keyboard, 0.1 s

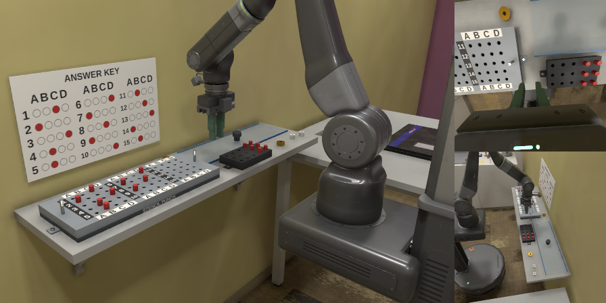R -29 382 1131, -1 100 0, 66 1 75, 21. Base. Camera 498, 0 36 93, 100 -1 0

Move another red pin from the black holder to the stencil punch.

> d17 f3 w17
